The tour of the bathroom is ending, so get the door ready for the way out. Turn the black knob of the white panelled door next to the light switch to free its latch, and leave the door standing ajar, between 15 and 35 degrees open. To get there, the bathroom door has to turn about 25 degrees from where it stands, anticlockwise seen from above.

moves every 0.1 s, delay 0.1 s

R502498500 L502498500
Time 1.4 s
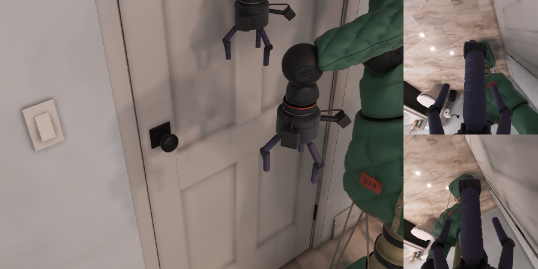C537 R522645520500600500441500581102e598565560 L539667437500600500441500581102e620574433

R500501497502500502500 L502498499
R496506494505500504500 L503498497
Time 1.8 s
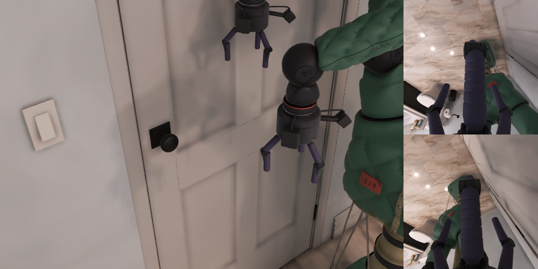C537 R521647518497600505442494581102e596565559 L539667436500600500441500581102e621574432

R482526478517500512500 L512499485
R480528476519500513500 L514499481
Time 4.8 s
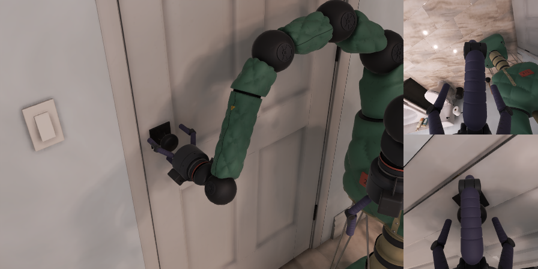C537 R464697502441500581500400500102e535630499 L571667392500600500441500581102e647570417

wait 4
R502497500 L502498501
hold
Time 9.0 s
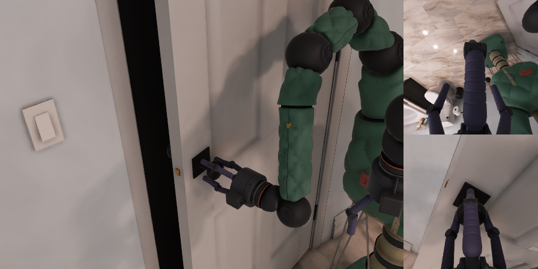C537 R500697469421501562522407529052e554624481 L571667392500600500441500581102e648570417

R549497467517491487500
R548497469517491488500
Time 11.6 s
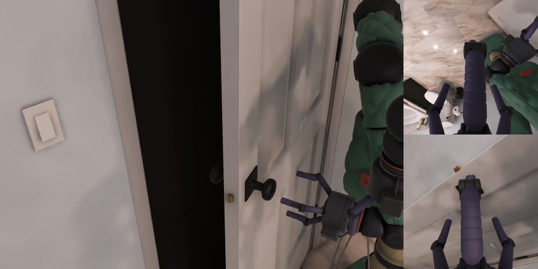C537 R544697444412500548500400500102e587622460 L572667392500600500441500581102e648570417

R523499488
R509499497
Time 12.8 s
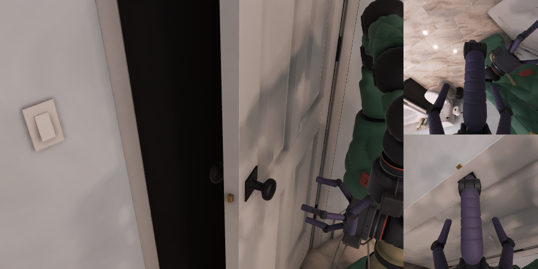C537 R550697440412500548500400500102e592623458 L572667392500600500441500581102e648570417

hold
R500499502
done
